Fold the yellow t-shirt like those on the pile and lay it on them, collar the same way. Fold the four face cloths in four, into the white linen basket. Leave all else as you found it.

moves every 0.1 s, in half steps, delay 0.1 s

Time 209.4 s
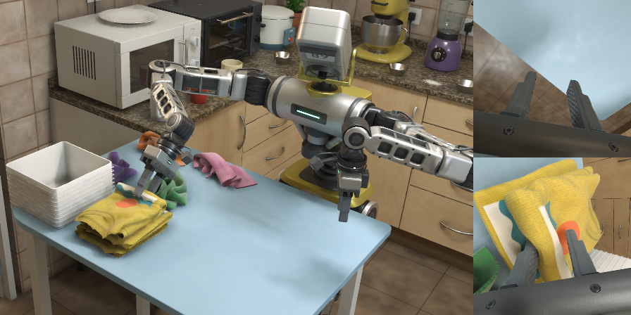C527 R446705593459571443459429442035e448656693 L571691562500600501511499599040e641655558

R517494524
R517494524500500500505
R517492524
R515490522
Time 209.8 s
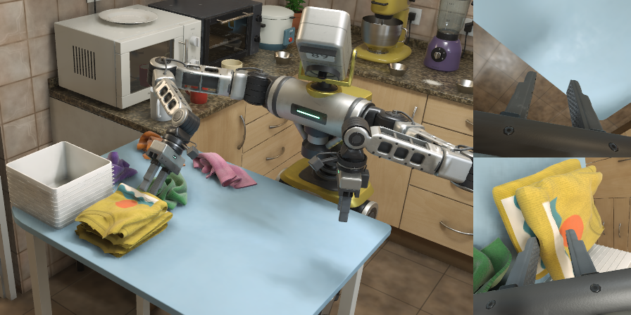C527 R449703598459571443459429443035e448655696 L571691562500600501511499599040e641655558

R515490520
R513490518
R513490518
R513490518
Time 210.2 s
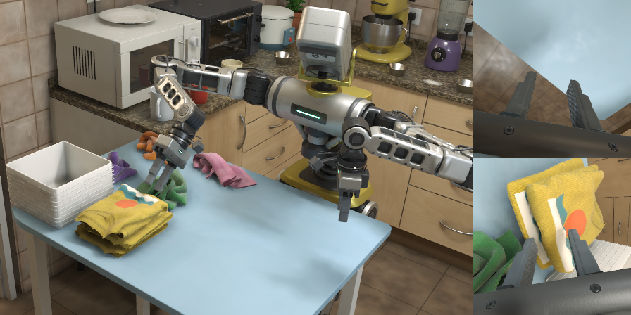C527 R452701602459571443459429443040e448655700 L571691562500600501511499599040e641655558

R513488518
R513488518
R513488518
R512488517
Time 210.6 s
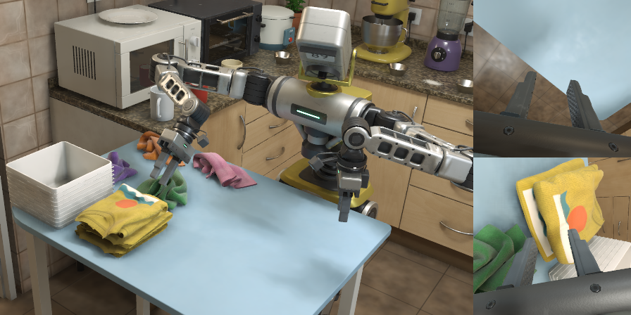C527 R455699606459571443459429443040e449654703 L571691562500600501511499599040e641655558

R510490513
R508494509
R503498505
hold
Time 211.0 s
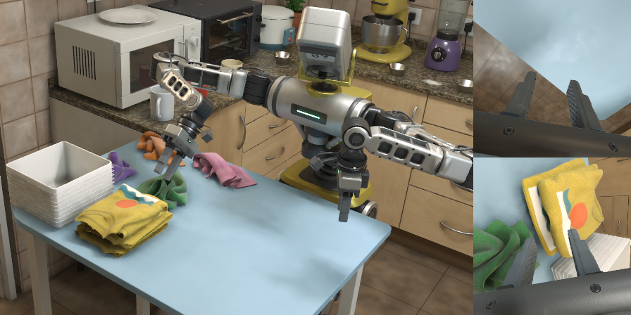C527 R458697609459571443459429443040e449654705 L571691562500600501511499599040e641655558

R500500500
hold
R500502500501500498490
R497510500507500495500
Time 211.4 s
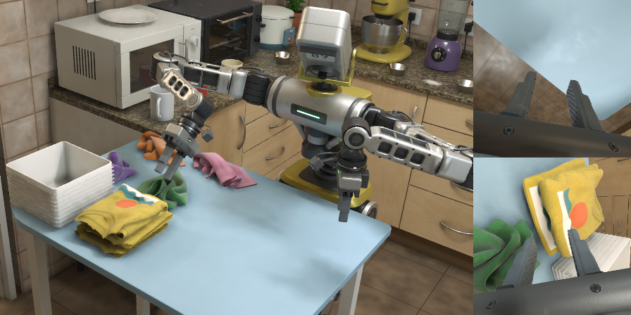C527 R458697609459571443459429442037e449654706 L571691562500600501511499599040e641655558

R493522499512500492481
R490536500518500487500
R488546498524500483489e498492478
R490548497525500482500e497494472
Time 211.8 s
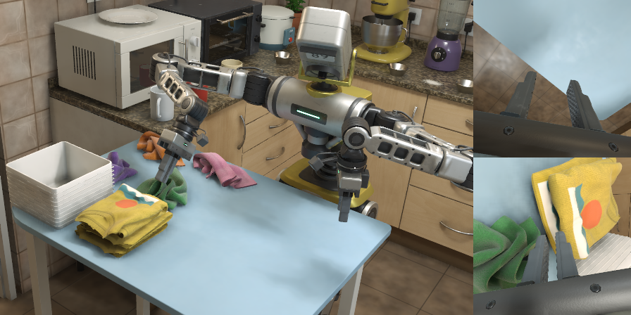C527 R456702609464579451453439436000e449654704 L571691562500600501511499599040e641655558

R489546494524500483500
R488548493520500485500
R488546490517500488500 L500500500
R490538490513500490500
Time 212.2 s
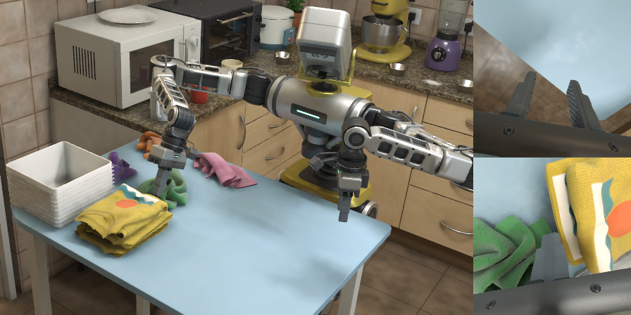C527 R453712608475590465447456427000e448654697 L571691562500600501511499599040e641655558

R495524491508500493500
R497512495
hold
hold
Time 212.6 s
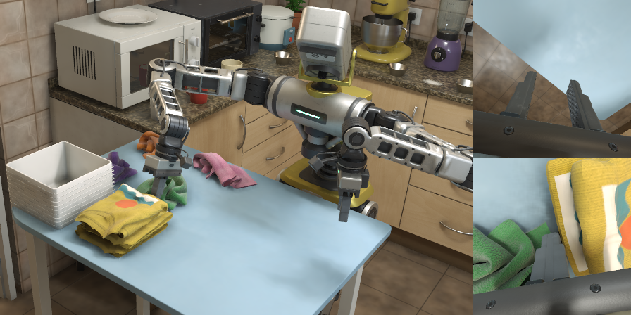C527 R452717606478593469446462425000e448655693 L571691562500600501511499599040e641655558

hold
R498500499
R495500496
R493500492
R493500489
R493502489
